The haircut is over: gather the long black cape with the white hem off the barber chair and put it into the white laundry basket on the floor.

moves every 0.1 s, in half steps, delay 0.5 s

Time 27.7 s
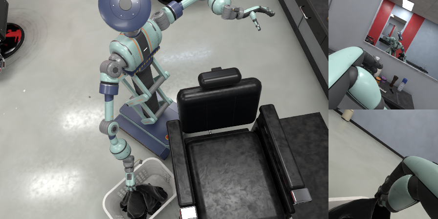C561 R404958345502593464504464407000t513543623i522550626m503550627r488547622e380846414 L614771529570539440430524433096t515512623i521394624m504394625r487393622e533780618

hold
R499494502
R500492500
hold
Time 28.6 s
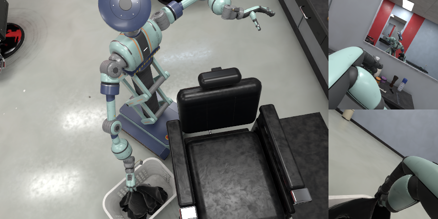C561 R404959345501594465504465407000t513543623i522550626m503550627r488547622e383850417 L615771529570539440430524433096t515512623i521394624m504394625r487393622e533780618

hold
R498498504 L497500503
R498504504e521518507 L497508503e513502480
R498514504e518526504 L498516504e513512480
R499522502e515536505 L499524502e513522480
R499528502e513542506 L497530501e514530478
R497534501e518550510 L497536501e513534480
R497544503e524562519 L497546503e512538481
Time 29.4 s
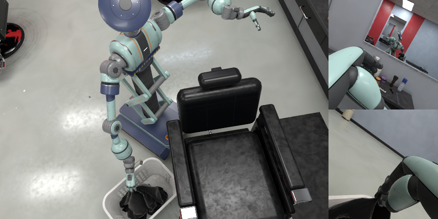C561 R404960345501594465504465406000t513543623i522550626m503550627r488547622e383850417 L614772529570539440430524433096t515512623i521394624m504394625r487393622e533781618

R499544502e526564520 L497546503e512538481
R498540504e520558515 L497544501e513538480
R498534504e514548508 L497536501e513536480
R497536503e517552512 L497538501e512536481
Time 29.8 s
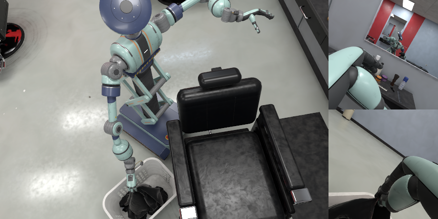C561 R404965345501594465504465407000t513543623i522550626m503550627r488547622e383855417 L615777529570539440430523433096t515512623i521394624m504394625r487393622e533786618

R499532502e514548508 L497536503e512536481
R498532504e514548508 L498536504e512534481
R498532504e514546508 L498536504e512534481
R500536504e517552512 L497538501e512534481
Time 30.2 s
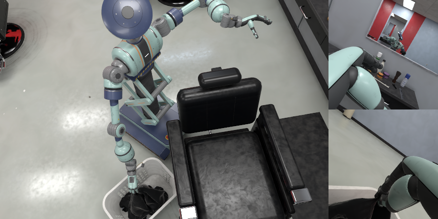C561 R404977345501594465504465406000t513543623i522550626m503550627r488547622e385869419 L614789529570539440430523433096t515512623i521394624m504394625r487393622e533797618

R499532502e514548508 L497536501e512534481
R498532504e510546507 L497534501e512534481
R497530503e511544505 L497534503e512534481
R498532504e512546507 L497534503e512534481
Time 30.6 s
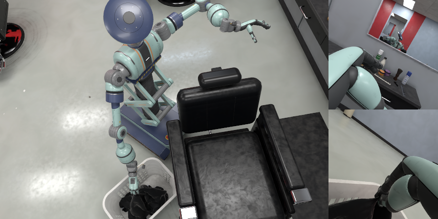C561 R404986345501594465504465407000t513543623i522550626m503550627r488547622e386878419 L614798529570539440430523433096t515512623i521394624m504394625r487393622e533806618

R499534502e516552514 L499538502e512536481
R498536504e517552512 L499538502e512536481
R498534504e513546506 L497536501e512534481
R499534502e512548507 L497536503e512536483
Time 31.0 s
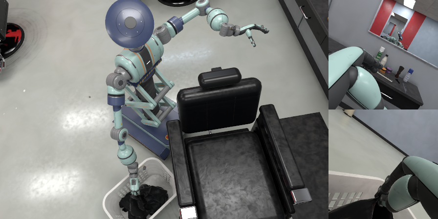C561 R404995345501594465504465407000t513543623i522550626m503550627r488547622e385886419 L614806529570539440430523433096t515512623i521394624m504394625r487393622e533815618

R498536504e513552510 L497540503e512538483
R498534504e512546507 L497538501e512536481
R498532504e511546505 L499536502e512536481
R499534502e512548507 L499536502e512536483
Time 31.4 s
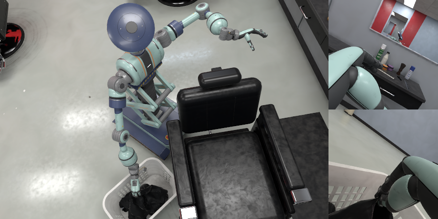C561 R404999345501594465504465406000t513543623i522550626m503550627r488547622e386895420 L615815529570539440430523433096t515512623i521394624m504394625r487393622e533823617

R499536502e513552510 L497540503e510536482
R500536504e513552510 L497540503e512538483
R498536504e511548509 L499538502e512538483
R498534504e510548507 L499538502e512538483
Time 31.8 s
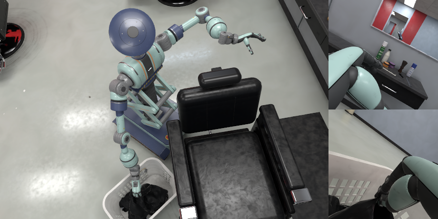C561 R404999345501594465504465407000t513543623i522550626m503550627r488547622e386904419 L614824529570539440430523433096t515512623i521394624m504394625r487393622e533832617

R499534502e512548507 L497536501e510536482
R499532502e511546505 L497536503e510534482
R500530504e503540497 L497530501e510534482
R499520502e498528490 L497524501e511532481
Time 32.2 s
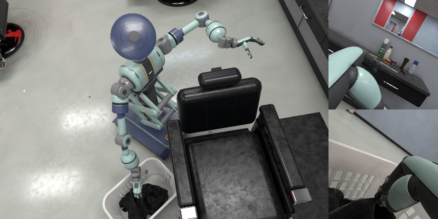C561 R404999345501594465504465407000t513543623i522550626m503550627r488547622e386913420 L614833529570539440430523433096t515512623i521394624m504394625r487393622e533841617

R499512502e502522496 L497514501e510520482
R499504502e508518506 L497506501
Re513514510
hold
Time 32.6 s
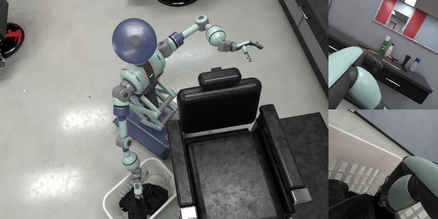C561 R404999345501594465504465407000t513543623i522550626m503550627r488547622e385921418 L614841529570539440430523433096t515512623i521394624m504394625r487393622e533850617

hold
hold
Rt511548465
Rt509542472i495472483m502485490r499503500
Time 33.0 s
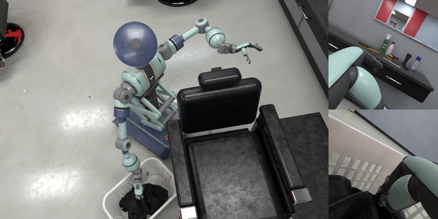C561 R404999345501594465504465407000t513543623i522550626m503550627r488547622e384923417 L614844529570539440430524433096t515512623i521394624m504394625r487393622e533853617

Rt505516491i498493495m501502497r499509500
Rt502484501i500518501m501518499r499527502
Rt502474502i499523500m500521499r500520500
Rt503469502i499524498m500520498r501512499
Rt500483501i499512499m500510500r501507498
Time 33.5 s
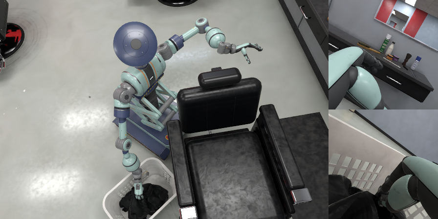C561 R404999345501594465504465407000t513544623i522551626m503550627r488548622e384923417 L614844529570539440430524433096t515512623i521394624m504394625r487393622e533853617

Rt500495500i499503500m500503500
Rt500501500
R497486501t500502500i500498500
R498466499
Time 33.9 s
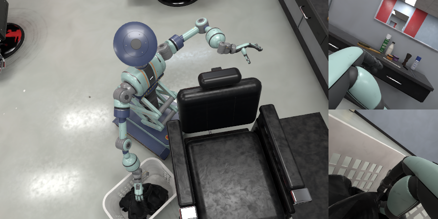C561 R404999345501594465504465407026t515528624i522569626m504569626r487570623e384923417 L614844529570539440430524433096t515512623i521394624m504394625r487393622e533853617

R500444496e460454467
R500428496e453442464
R499414497e453430462
R501402498e452422466
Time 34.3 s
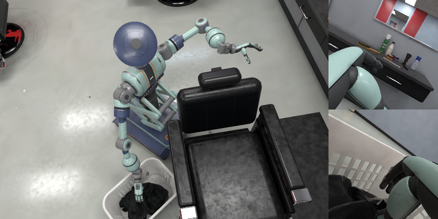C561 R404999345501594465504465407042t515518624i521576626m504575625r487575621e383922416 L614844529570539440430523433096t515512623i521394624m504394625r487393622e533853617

R500398500e450422474
R498398504e453426482
R499406506
R499416506
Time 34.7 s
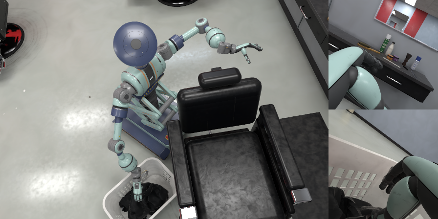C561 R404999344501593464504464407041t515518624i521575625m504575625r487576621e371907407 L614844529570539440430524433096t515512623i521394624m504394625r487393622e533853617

R499432506
R499450506
R498468504
hold
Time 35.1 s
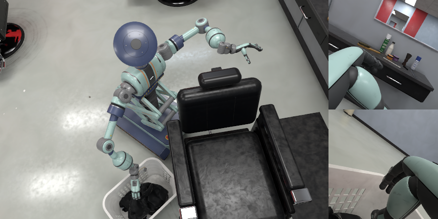C561 R404994344501593464504464407041t515518624i521575625m504575625r487576621e359889403 L614844529570539440430524433096t515512623i521394624m504394625r487393622e533853617

hold
hold
hold
hold
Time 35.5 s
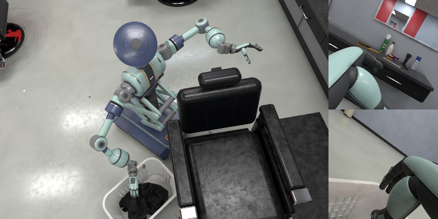C561 R404983345501594465504465407041t515518624i521575625m504575625r487576621e352881404 L614844529570539440430523433096t515512623i521394624m504394625r487393622e533853617

hold
hold
hold
R499500502
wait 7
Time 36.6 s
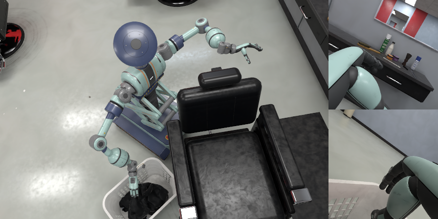C561 R404983345501594465504465407041t515518624i521575625m504575625r487576621e352881404 L614844529570539440430523433096t515512623i521394624m504394625r487393622e533853617

hold
hold
hold
hold
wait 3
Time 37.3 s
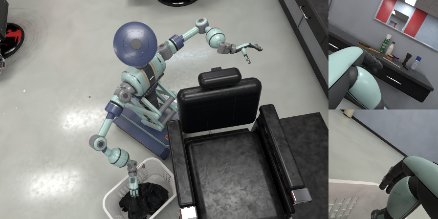C561 R404983345501594465504465407041t515518624i521575625m504575625r487576621e352881404 L614844529570539440430523433096t515512623i521394624m504394625r487393622e533853617

hold
hold
hold
hold
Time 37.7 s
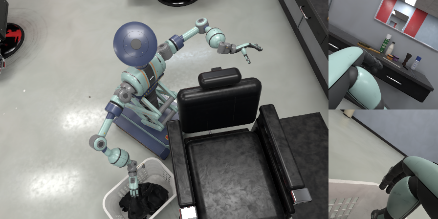C561 R404983345501594465504465407041t515518624i521575625m504575625r487576621e352881404 L614844529570539440430523433096t515512623i521394624m504394625r487393622e533853617

done
